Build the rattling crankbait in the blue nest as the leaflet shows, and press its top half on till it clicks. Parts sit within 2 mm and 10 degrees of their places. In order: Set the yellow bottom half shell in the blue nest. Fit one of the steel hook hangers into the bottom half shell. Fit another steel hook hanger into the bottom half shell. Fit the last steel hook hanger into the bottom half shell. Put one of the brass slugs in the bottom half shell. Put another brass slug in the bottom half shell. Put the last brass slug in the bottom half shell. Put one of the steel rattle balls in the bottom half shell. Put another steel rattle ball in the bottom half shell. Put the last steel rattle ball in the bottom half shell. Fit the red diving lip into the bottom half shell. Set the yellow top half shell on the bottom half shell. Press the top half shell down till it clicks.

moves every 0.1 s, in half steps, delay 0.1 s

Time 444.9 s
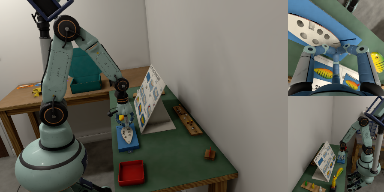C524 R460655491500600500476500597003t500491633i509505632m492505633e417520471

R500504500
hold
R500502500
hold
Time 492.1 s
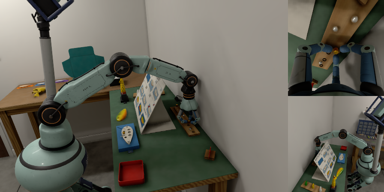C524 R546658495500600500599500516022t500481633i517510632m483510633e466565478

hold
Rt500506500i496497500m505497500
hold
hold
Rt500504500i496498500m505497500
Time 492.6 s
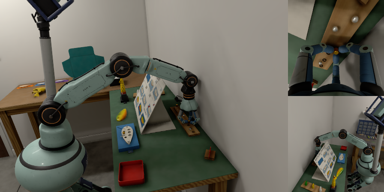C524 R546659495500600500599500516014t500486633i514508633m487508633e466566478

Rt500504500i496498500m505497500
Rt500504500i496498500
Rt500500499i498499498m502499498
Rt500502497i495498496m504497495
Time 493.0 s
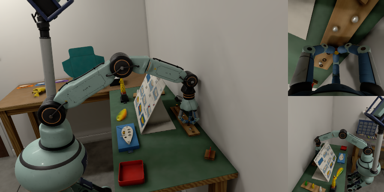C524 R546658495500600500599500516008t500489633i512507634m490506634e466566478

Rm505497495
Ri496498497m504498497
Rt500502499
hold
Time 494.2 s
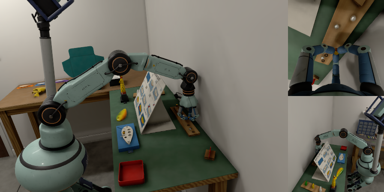C524 R545652494501600500599499517008t500488632i511506632m490505632e465563478

R455478422504474502500
R447492410504470502500
R442502410504470502500
R435504417502470501500
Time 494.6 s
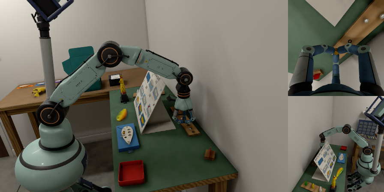C524 R535648477500600503593499536008t500488632i511506632m490505632e458550470

R424502430502474501500
R409498449501480503500
R398492468499486502500
R393490484498490499500
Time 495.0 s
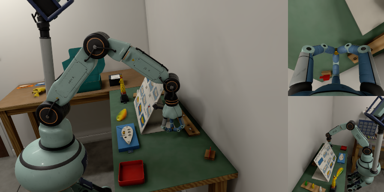C524 R517649463499600504586499552008t500488632i511506632m490505632e448539463

R393490493498492499500
R393492503497494501500
R395494518497496501500
R401498534i497497498
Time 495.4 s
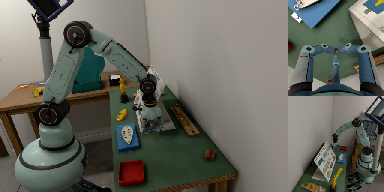C524 R493647462500600503583498556008t500488632i511506632m490505632e432526463

R404500546497498501500
R405502553
R407506554497500501500
R414514553
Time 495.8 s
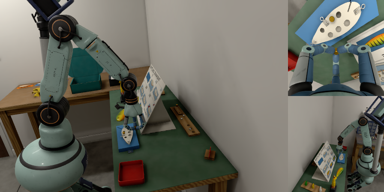C524 R472647472501600501582499558008t500488632i512506632m490505632e417519466

R424520546499502502500
R451526530
R477528516
R493520506
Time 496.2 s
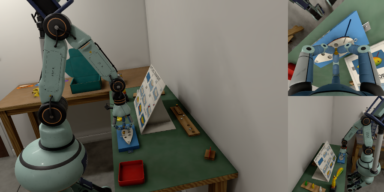C524 R458652480500600500582500557008t500488632i512506632m490506632e411517467

hold
hold
hold
hold
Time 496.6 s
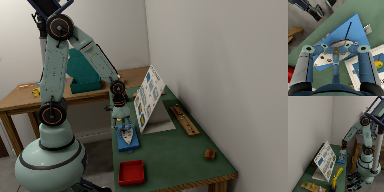C524 R457654481500600500582500557008t500488632i512506632m490506632e413518468

R500502500
R499504497
R501504498
R500504500
R500506500
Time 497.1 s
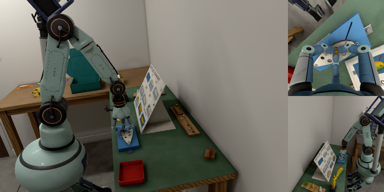C524 R457654480500600500582500557008t500488632i512506632m490506632e414518468

R500506500
R500506500
hold
R498502499
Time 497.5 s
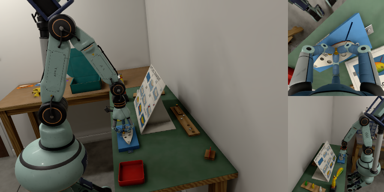C524 R457656481500600500582500557008t500488632i512506632m490506632e415519468

hold
hold
R499500502
hold
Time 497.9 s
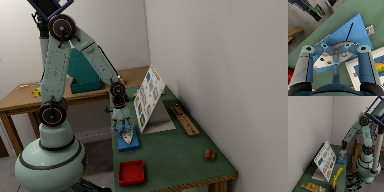C524 R457656480500600500582500557008t500488632i512506632m490506632e415519468

R500500500
hold
hold
Ri497499498m502499499
Rt500501500i499499500m501500500
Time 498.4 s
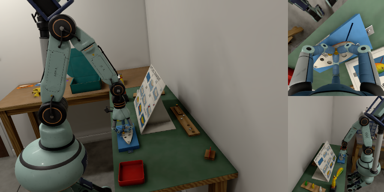C524 R457656481500600500582500557008t500488632i512506632m490506632e415519468

Rt500499500i501500500m499501500
Rt500497500i503501500m497502500
hold
Rt500498500
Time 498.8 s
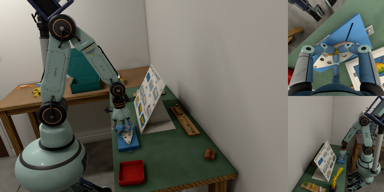C524 R457656481500600500582500557011t500487632i513506633m489506633e415519468

Ri500501500
Rt500499500m499501500
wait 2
R500492500t500496500i503502500m497502500
R503480499
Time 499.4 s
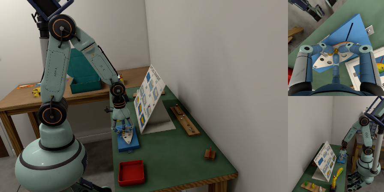C524 R457656481500600500582500557015t500484632i514508632m486508633e415519468

R510468493500498500500
R524462487
R549466470502494501500
R576474456504490502500
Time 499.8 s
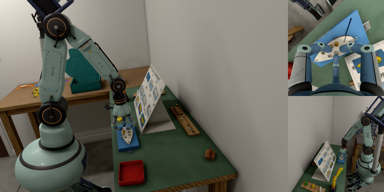C524 R459650479500600500582500557022t500481632i517509632m484510633e410517467

R590486449504490502500
R594494449504492502500
R595496451504492502500
R600498456503492499500
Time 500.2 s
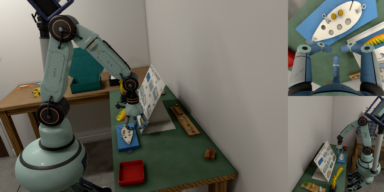C524 R478646469498600504578499563022t500481632i517509632m484510633e420520465

R601502467503494499500
R601506482502496501500
R602508498
R603510515502500501500
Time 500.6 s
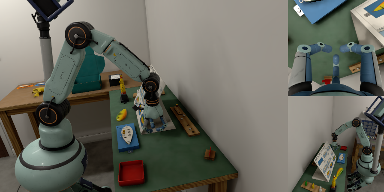C524 R500646462497600506575499567022t500481632i517509632m484510633e435528462

R601510529501502503500
R599510539499506502500
R587506555500510500500
R571504570498514499500
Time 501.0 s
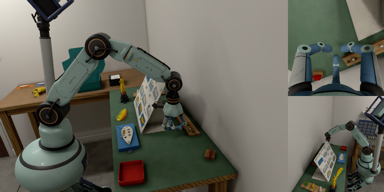C524 R523648467494600506576500565022t500481632i517509632m484510633e451542464

R548500588496518498500
R529498599497520497500
R517496607497522497500
R507496609497522497500
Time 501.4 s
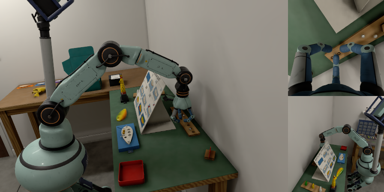C524 R534648486495600505584501555022t500481632i517509632m484510633e458551472

R501496608497522497500
R499496607497522497500
R497498607497520497500
R497498607499520497500
